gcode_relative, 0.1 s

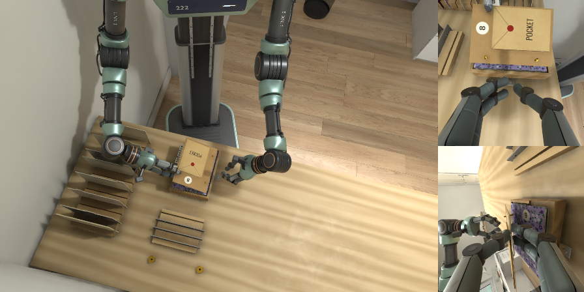R 474 -141 107, 29 85 -45, -18 -41 -89, 0, tips 0 -7 144, 12 5 146, -12 6 146. L 482 45 89, -21 -58 -79, -94 34 0, 7, tips 0 12 145, 12 -12 147, -12 -11 147. Base. Camera 909 -94 1245, -42 9 -90, 11 99 5

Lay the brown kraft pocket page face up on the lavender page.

T1 G91 G1 X0.0 Y-0.2 Z-0.5 A-0.2 B0.0 C0.0 S0.0
T2 G91 G1 X0.0 Y0.0 Z0.0 A0.0 B0.0 C0.0 S6.7
